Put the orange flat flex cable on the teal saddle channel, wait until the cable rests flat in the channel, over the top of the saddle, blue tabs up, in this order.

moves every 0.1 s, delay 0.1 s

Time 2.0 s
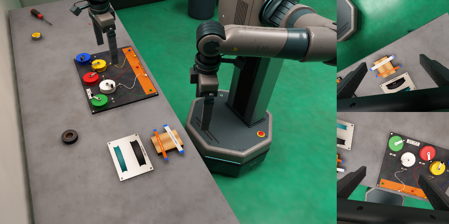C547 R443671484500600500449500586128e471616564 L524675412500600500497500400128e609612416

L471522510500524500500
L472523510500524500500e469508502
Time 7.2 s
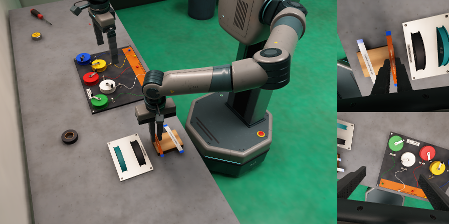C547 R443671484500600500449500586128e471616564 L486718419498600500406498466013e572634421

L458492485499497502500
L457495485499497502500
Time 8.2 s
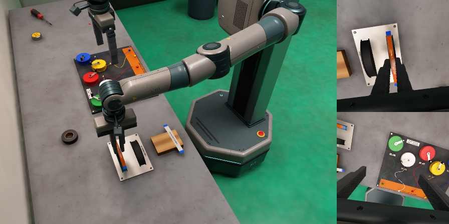C547 R443671484500600500449500586128e471616564 L456721407496600499408495461013e536648446

hold
hold
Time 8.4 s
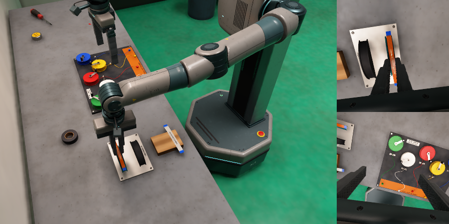C547 R443671484500600500449500586128e471616564 L456722407495600498408495461013e536649446

L502499502
hold
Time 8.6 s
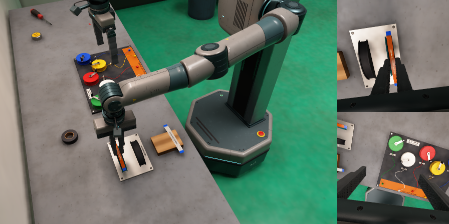C547 R443671484500600500449500586128e471616564 L456722407495600498408495461013e536649446

hold
hold
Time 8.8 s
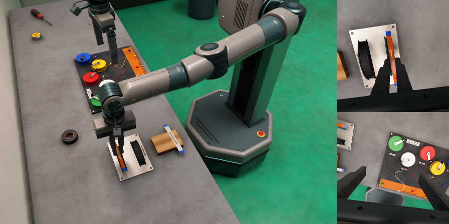C547 R443671484500600500449500586128e471616564 L456722407495600498408495461013e536649447

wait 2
L505501503
L506504503
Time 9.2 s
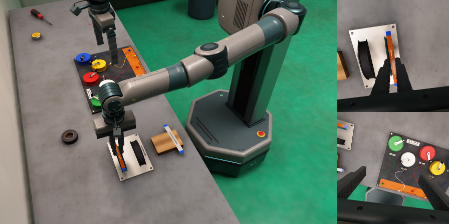C547 R443671484500600500449500586128e471616564 L456722407495600498408495461013e536649446

L505505503
L503504503
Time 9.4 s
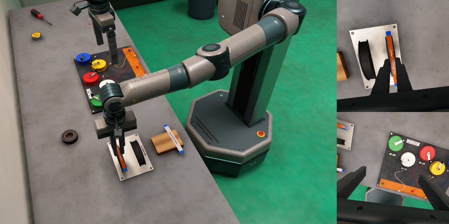C547 R443671484500600500449500586128e471616564 L456723407495600498408495461013e537649445

hold
hold
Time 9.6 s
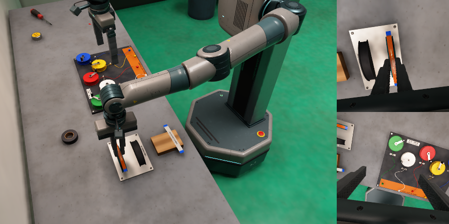C547 R443671484500600500449500586128e471616564 L457724407495600498408495461013e538649444

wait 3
L503499503
L504499504
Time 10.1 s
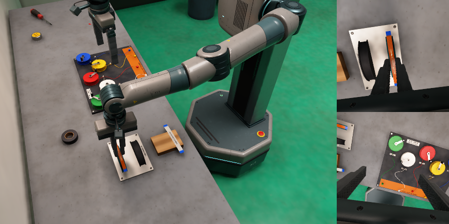C547 R443671484500600500449500586128e471616564 L457724407495600498408495461013e538649445

hold
hold
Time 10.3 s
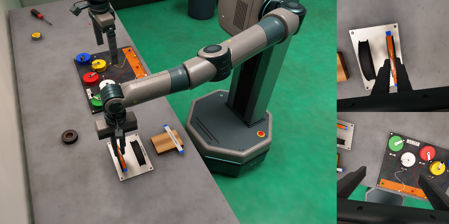C547 R443671484500600500449500586128e471616564 L457724407495600498408495461013e539649443

hold
hold
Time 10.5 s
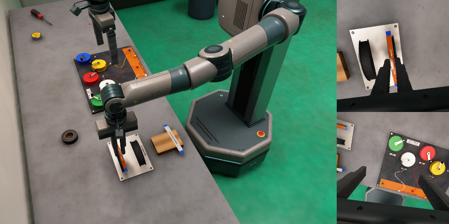C547 R443671484500600500449500586128e471616564 L457724407495600498408495461013e539649443

hold
L502498502
L501498502
L500498501
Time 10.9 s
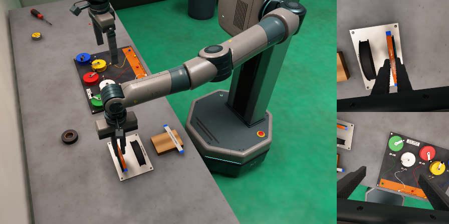C547 R443671484500600500449500586128e471616564 L457724407495600498408495461013e539649443

hold
L501499502
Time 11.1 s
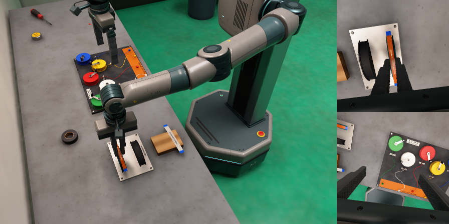C547 R443671484500600500449500586128e471616564 L456724407495600498408495461013e537649445

L502500502
hold
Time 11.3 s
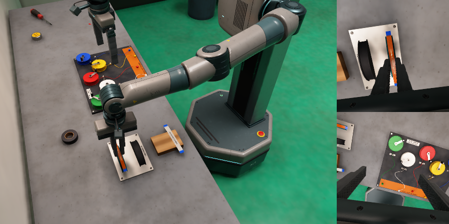C547 R443671484500600500449500586128e471616564 L456724407495600498408495461013e537649445

hold
hold
L502499502500501500503
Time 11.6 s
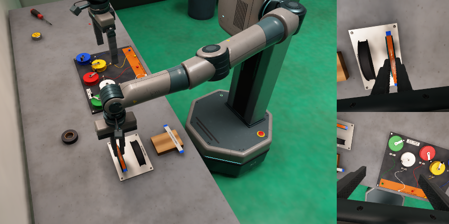C547 R443671484500600500449500586128e471616564 L456724407495600498408495461013e537649445

hold
hold
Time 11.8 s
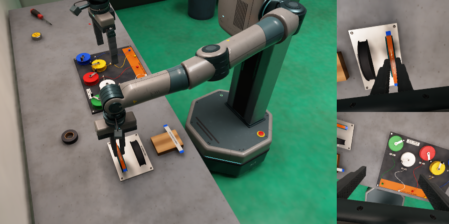C547 R443671484500600500449500586128e471616564 L456724407495600498408495462016e537650445

hold
hold
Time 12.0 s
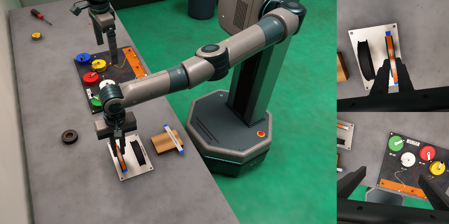C547 R443671484500600500449500586128e471616564 L456724407495600498408495462016e537650446

hold
hold
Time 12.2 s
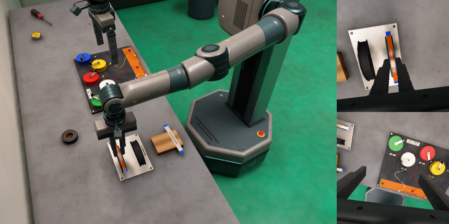C547 R443671484500600500449500586128e471616564 L456724407495600498408495462016e537650446

hold
hold
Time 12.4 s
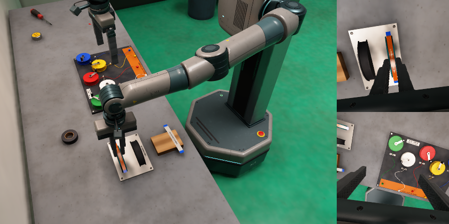C547 R443671484500600500449500586128e471616564 L456724407495600498408495462016e537650446

hold
hold
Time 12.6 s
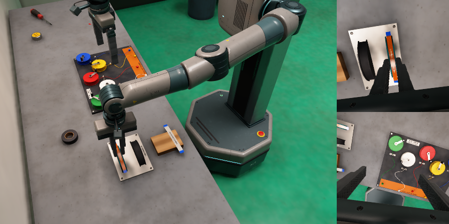C547 R443671484500600500449500586128e471616564 L456724407495600498408495462016e537650446

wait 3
L503495502
L503488502500500501524
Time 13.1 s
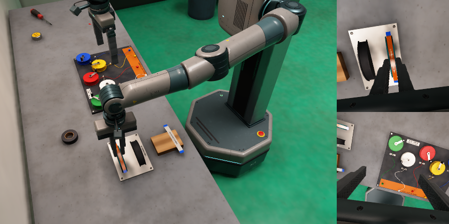C547 R443671484500600500449500586128e471616564 L456724407495600498408495462016e537650445

L505477503
L506466504e503478497
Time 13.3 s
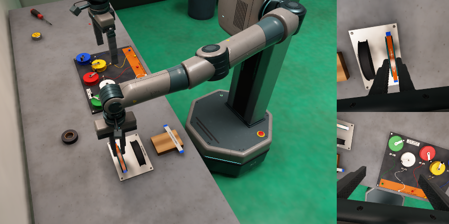C547 R443671484500600500449500586128e471616564 L456723407495600498408495462034e537649445

L508457504e505474497
L509454505
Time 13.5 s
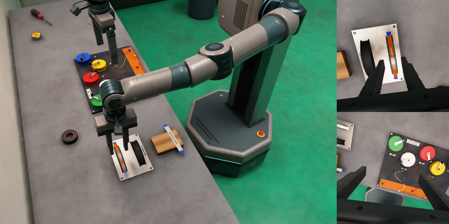C547 R443671484500600500449500586128e471616564 L457718407495600498408494462040e539645443

L509459505
L508468504
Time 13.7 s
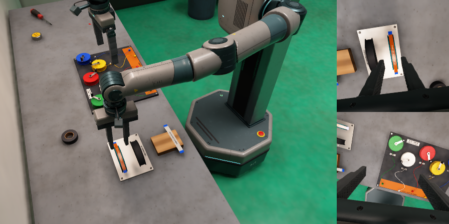C547 R443671484500600500449500586128e471615564 L458708408494600498408494462040e543637440

L505481504
L503490503
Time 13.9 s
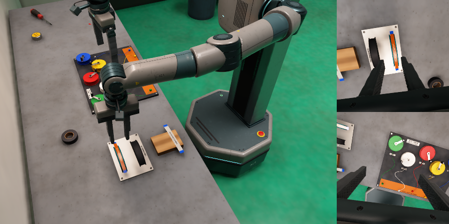C547 R443671484500600500449500586128e471616564 L459703408494600498408494462040e544635440

hold
hold
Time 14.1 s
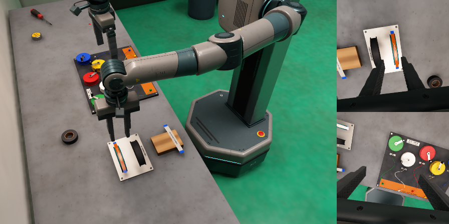C547 R443671484500600500449500586128e471616564 L460702408494600498408494462040e544634440

L502499502
hold
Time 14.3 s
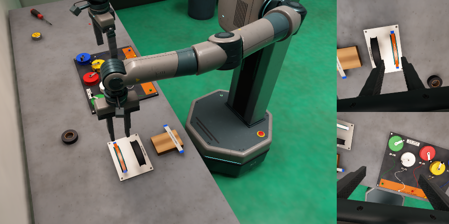C547 R443671484500600500449500586128e471616564 L460701408495600498408494462040e544634440

hold
hold
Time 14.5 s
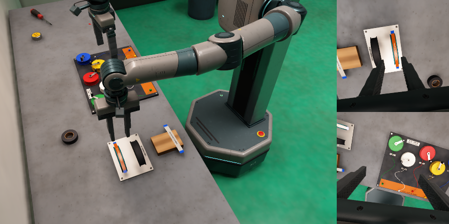C547 R443671484500600500449500586128e471616564 L460701409495600498408494462040e544634440

hold
hold
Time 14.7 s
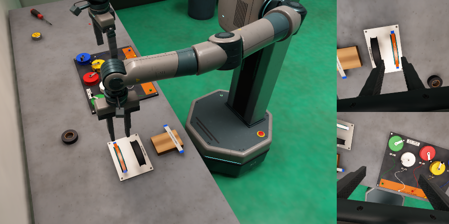C547 R443671484500600500449500586128e471616564 L460701408495600498408494462040e544634440

hold
hold
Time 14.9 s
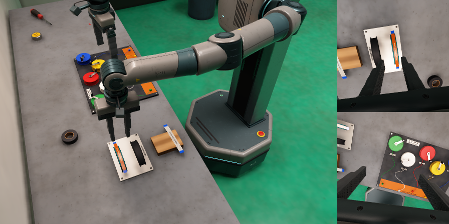C547 R443671484500600500449500586128e471616564 L460701408495600498408494462040e544634440

hold
hold
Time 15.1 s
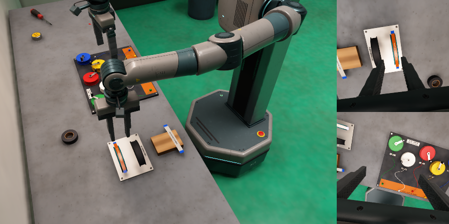C547 R443671484500600500449500586128e471616564 L460701408495600498408494462040e544634440

hold
hold
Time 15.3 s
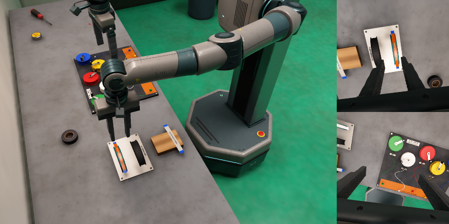C547 R443671484500600500449500586128e471616564 L460701408495600498408494462040e544634440

hold
hold
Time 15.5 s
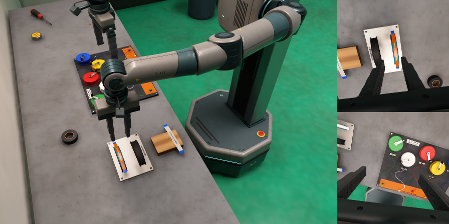C547 R443671484500600500449500586128e471616564 L460701408495600498408494462040e544634440

hold
hold
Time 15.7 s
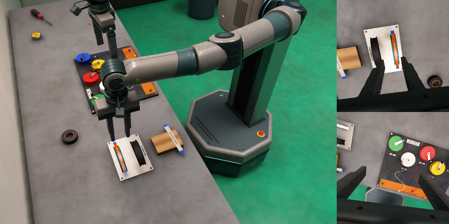C547 R443671484500600500449500586128e471616564 L460701408495600498408494462040e544634440

hold
hold
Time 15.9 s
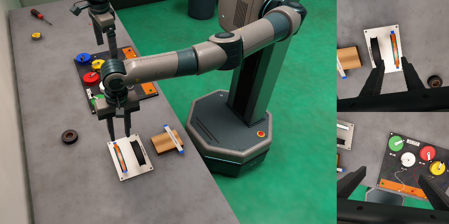C547 R443671484500600500449500586128e471616564 L460701408495600498408494462040e544634440

hold
hold
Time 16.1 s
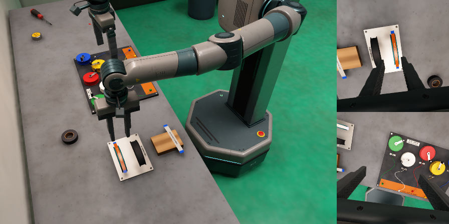C547 R443671484500600500449500586128e471616564 L460701408495600498408494462040e544634440

done
